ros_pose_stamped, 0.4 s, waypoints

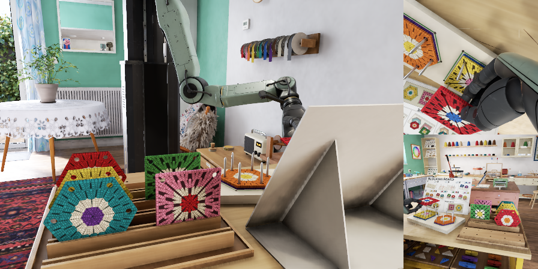R 602 191 132, 88 -48 -2, 1 6 -100, 1, tips 19 45 148, 30 66 150, 9 66 150, -13 51 68. Camera 1164 -453 304, -85 48 -20, 49 87 2
pose: {position: {x: 0.6025, y: 0.1907, z: 0.1316}, orientation: {x: -0.346, y: 0.624, z: -0.591, w: 0.376}}
gripper: {position: 0.0011}
thumb: {thumb_x: 0.0192, thumb_y: 0.0453, thumb_z: 0.1483}
index: {index_x: 0.0303, index_y: 0.0656, index_z: 0.1500}
middle: {middle_x: 0.0085, middle_y: 0.0655, middle_z: 0.1497}
ring: {ring_x: -0.0133, ring_y: 0.0508, ring_z: 0.0677}

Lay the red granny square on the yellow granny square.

pose: {position: {x: 0.5974, y: 0.2033, z: 0.1057}, orientation: {x: -0.383, y: 0.595, z: -0.595, w: 0.382}}
gripper: {position: 0.0000}
thumb: {thumb_x: 0.0207, thumb_y: 0.0573, thumb_z: 0.1443}
index: {index_x: 0.0299, index_y: 0.0600, index_z: 0.1481}
middle: {middle_x: 0.0076, middle_y: 0.0595, middle_z: 0.1466}
